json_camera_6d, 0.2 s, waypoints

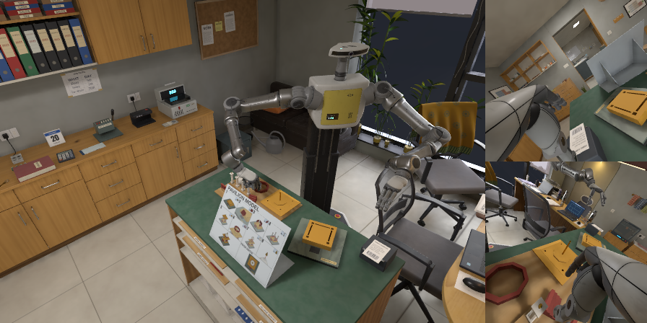R 58 149 1694, 11 75 65, 88 22 -41, 39, tips 12 13 134, 16 89 136, 7 47 80, -11 43 72. L 647 198 1354, -24 93 26, 64 -5 77, 104, tips 9 10 133, 25 -112 135, 6 -113 135, -11 -113 131. Base. Camera 1183, -5 -83 -56
{"right": {"position": [0.058, 0.149, 1.694], "rotation": [0.453, -0.620, 0.640, 0.884, 0.221, -0.412], "gripper": 0.039, "thumb": [0.012, 0.013, 0.134], "index": [0.016, 0.089, 0.136], "middle": [0.007, 0.047, 0.080], "ring": [-0.011, 0.043, 0.072]}, "left": {"position": [0.647, 0.198, 1.354], "rotation": [-0.728, -0.355, 0.587, 0.642, -0.049, 0.765], "gripper": 0.104, "thumb": [0.009, 0.010, 0.133], "index": [0.025, -0.112, 0.135], "middle": [0.006, -0.113, 0.135], "ring": [-0.011, -0.113, 0.131]}, "base": [0.000, 0.000, 0.000]}

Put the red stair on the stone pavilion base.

{"right": {"position": [0.060, 0.174, 1.710], "rotation": [0.452, -0.609, 0.652, 0.886, 0.221, -0.408], "gripper": 0.039, "thumb": [0.012, 0.011, 0.134], "index": [0.016, 0.090, 0.136], "middle": [0.006, 0.047, 0.080], "ring": [-0.011, 0.044, 0.072]}, "left": {"position": [0.647, 0.198, 1.354], "rotation": [-0.727, -0.355, 0.587, 0.642, -0.048, 0.765], "gripper": 0.104, "thumb": [0.009, 0.010, 0.133], "index": [0.025, -0.112, 0.135], "middle": [0.006, -0.113, 0.135], "ring": [-0.011, -0.113, 0.131]}, "base": [0.000, 0.000, 0.000]}
